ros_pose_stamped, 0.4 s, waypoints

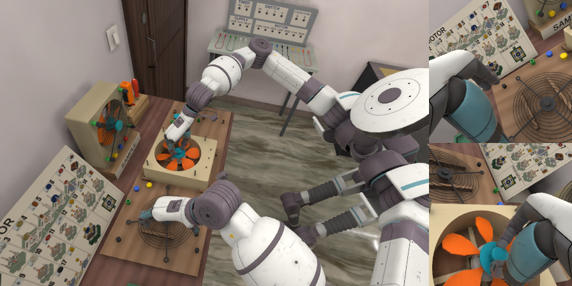R 821 -191 932, -1 -1 -100, 88 48 -1, 9, tips 21 37 153, 24 78 154, 9 55 78. L 862 165 1018, 0 0 -100, -94 34 0, 119, tips 22 14 152, 30 -130 154, 6 -130 154. Base. Camera 860 443 1697, -20 -64 -74, -98 17 11
right_pose: {position: {x: 0.8206, y: -0.1907, z: 0.9322}, orientation: {x: -0.508, y: -0.861, z: 0.005, w: 0.003}}
right_gripper: {position: 0.0094}
right_thumb: {thumb_x: 0.0209, thumb_y: 0.0371, thumb_z: 0.1528}
right_index: {index_x: 0.0238, index_y: 0.0785, index_z: 0.1544}
right_middle: {middle_x: 0.0086, middle_y: 0.0555, middle_z: 0.0783}
left_pose: {position: {x: 0.8624, y: 0.1647, z: 1.0177}, orientation: {x: -0.573, y: 0.820, z: -0.001, w: 0.002}}
left_gripper: {position: 0.1190}
left_thumb: {thumb_x: 0.0215, thumb_y: 0.0136, thumb_z: 0.1519}
left_index: {index_x: 0.0299, index_y: -0.1297, index_z: 0.1536}
left_middle: {middle_x: 0.0058, middle_y: -0.1302, middle_z: 0.1545}
base: {forward: 0.0000, left: 0.0000, turn_left: 0.000}

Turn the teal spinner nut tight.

right_pose: {position: {x: 0.8206, y: -0.1910, z: 0.9320}, orientation: {x: -0.762, y: -0.647, z: 0.006, w: 0.001}}
right_gripper: {position: 0.0000}
right_thumb: {thumb_x: 0.0247, thumb_y: 0.0609, thumb_z: 0.1454}
right_index: {index_x: 0.0278, index_y: 0.0547, index_z: 0.1464}
right_middle: {middle_x: 0.0086, middle_y: 0.0555, middle_z: 0.0782}
left_pose: {position: {x: 0.8630, y: 0.1641, z: 1.0175}, orientation: {x: -0.572, y: 0.820, z: 0.000, w: 0.002}}
